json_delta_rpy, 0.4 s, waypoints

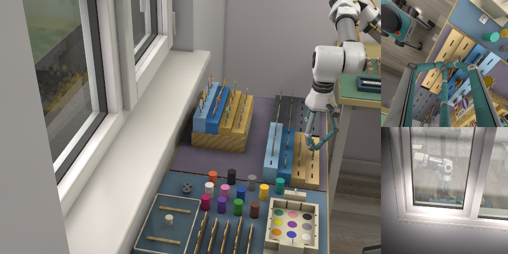R 483 100 66, 0 -1 -100, 99 10 0, 0, tips 0 -8 198, 4 3 199, -4 3 199. Base. Camera 453 1395 937, 26 -80 -54, -95 -31 0

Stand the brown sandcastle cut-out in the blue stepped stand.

{"arm": {"position": {"x": -5.0, "y": 8.9, "z": -28.0}, "rotation": {"roll": 0.7, "pitch": -0.4, "yaw": 0.0}, "grip": 0.04, "thumb": {"thumb_x": 0.0, "thumb_y": 11.9, "thumb_z": -4.7}, "index": {"index_x": -16.5, "index_y": -10.5, "index_z": -8.2}, "middle": {"middle_x": 15.5, "middle_y": -8.8, "middle_z": -7.7}}, "base": {"forward": 0.1, "left": 0.0, "turn_left": 0.0}}
